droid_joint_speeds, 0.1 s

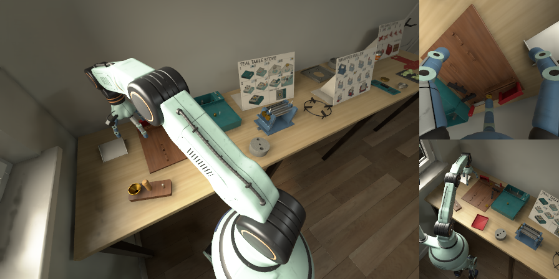R joints -7 49 54 -2 80 -1, 616 67 171, -13 -4 -99, 98 15 -14, 138, tips 0 -77 147, 67 38 146, -66 38 147. Torso joints 313. Base. Camera 25 158 700, 46 -43 -78, -69 -73 0

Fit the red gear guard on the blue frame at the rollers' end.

[-0.07, 0.54, -1.03, 0.04, 0.72, -0.01, 0.03, 0.000, 0.000, 0.000, 0.000, 0.000, 0.000, 0.000, 0.000, 0.000, 0.000, 0.000, 0.000, 0.00]
